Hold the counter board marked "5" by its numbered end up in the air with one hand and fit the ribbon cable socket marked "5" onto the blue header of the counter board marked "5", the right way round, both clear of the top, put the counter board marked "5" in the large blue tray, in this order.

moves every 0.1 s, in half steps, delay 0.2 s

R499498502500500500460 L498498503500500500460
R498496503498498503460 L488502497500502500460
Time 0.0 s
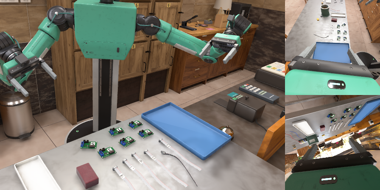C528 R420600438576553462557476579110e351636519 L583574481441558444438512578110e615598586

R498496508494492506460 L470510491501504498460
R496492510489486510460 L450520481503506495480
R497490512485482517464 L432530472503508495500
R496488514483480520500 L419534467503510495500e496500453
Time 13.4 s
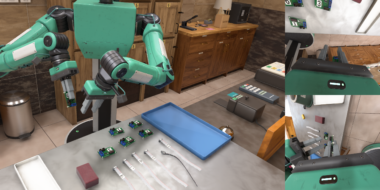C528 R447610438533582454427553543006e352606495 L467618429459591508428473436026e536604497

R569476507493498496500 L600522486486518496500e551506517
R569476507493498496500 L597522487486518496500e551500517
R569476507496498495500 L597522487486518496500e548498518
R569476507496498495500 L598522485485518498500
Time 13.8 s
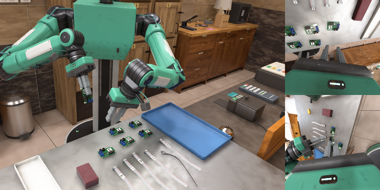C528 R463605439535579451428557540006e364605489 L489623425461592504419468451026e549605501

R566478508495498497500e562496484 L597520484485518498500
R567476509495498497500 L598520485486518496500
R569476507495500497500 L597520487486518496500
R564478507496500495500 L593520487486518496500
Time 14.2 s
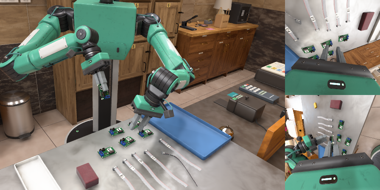C528 R478601441538577449429560537006e377603485 L511628422464593500412466467026e561605506

R560478506494498494500 L587520488488518497500
R551482505 L573514489489514498500
R539484505497498498500 L556510492490510496500
R523488505e526500500 L534506498494506499500
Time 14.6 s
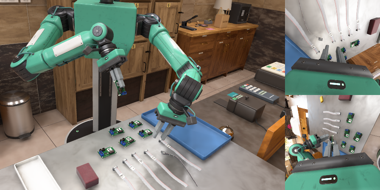C528 R493596442541574446431563534006e389600482 L532634419466594495408465483026e569604510

L514502499
L500498500498500499500
hold
hold
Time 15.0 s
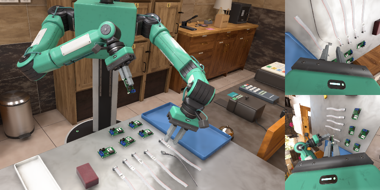C528 R499594442542573446431564533006e395599482 L542636417466594493407465489026e572603512

L498496503
hold
R494498501
hold
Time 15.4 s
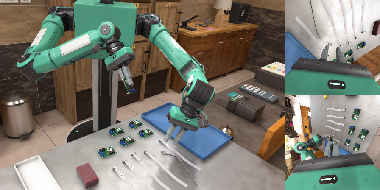C528 R499594442542573446431564533006e395599482 L541635417467594492407466490026e573603512

hold
hold
L495514504495498497497
L491530504491496492500
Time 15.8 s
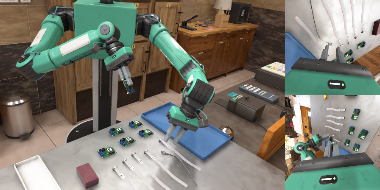C528 R498594442542573446431564533006e395599482 L541635417467594492407466490026e573603512

L488546504487494490500
L488552504486494489500e501538522
L490548505487496490500
L491534504491498492500
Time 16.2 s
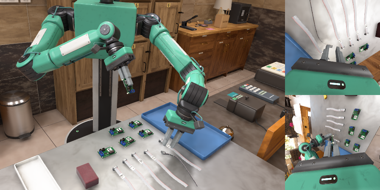C528 R498594442542573446431564533006e395599482 L540642417472595486405470489023e574607515

L493520500
L496510500
L497504501
hold
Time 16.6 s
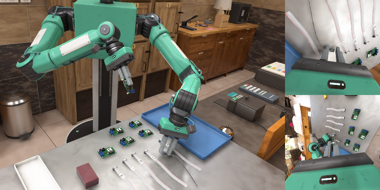C528 R498594442542573446431564533006e395599482 L538651418477595479404475489023e574612518

L499500502500498500477
hold
L498500503500500500500
hold
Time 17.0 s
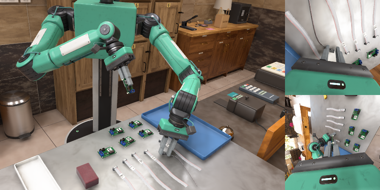C528 R498594442542573446431564533006e395599482 L538651417478595479404475488018e574613518

hold
L499500502
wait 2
L499486502500500500508
L499468502502498501500
L498446499502494501500
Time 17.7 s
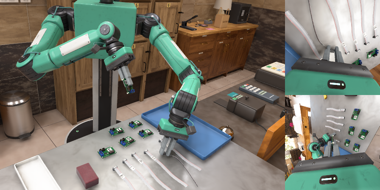C528 R498594442542573446431564533006e395599482 L538651417477595479404475488016e574613518

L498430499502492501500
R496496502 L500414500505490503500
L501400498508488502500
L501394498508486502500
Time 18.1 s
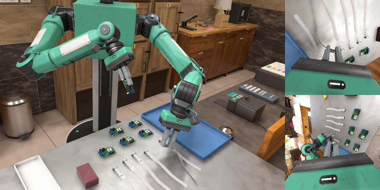C528 R498594442542573446431564533006e395599482 L538639417477595479405474483017e575609517

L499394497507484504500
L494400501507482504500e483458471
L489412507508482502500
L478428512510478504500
